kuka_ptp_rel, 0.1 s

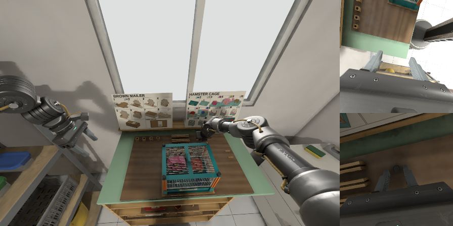R joints 74 18 -122 48 -34 -4 -51, 712 -278 884, 41 -1 -91, 0 -100 1, 36. L joints 113 59 -109 116 -70 21 59, 459 326 1191, 0 -31 -95, -100 0 0, 70. Torso joints 912. Base. Camera 136 -5 1620, 78 -4 -63, -6 -100 0

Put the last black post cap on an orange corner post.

R: PTP_REL {A1 -0.32, A2 -0.27, A3 -0.06, A4 -0.82, A5 0.21, A6 0.38, A7 -0.21}
L: PTP_REL {A1 0.01, A2 -0.02, A3 0.01, A4 0.04, A5 0.00, A6 -0.01, A7 0.06}
